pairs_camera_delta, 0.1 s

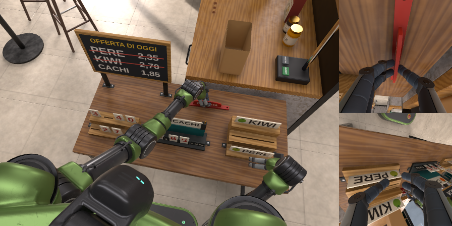R 364 204 996, -39 6 92, -92 -9 -39, 26, tips 0 -22 145, 12 21 146, -12 21 146. L 201 -59 1263, 42 47 77, 15 -88 46, 3, tips 0 11 147, 12 -9 148, -12 -9 148. Base. Camera 1991, -2 -46 -89

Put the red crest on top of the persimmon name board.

R: position x=+0 y=+0 z=+0 grip=+1 thumb thumb_x=+0 thumb_y=-1 thumb_z=+0 index index_x=+0 index_y=-1 index_z=+0 middle middle_x=+0 middle_y=+0 middle_z=+0 | L: position x=+0 y=-1 z=-1 grip=-3 thumb thumb_x=+0 thumb_y=-26 thumb_z=-16 index index_x=+0 index_y=+18 index_z=-10 middle middle_x=+0 middle_y=+21 middle_z=-11 | base forward=+0 left=+0 turn_left=+0.0
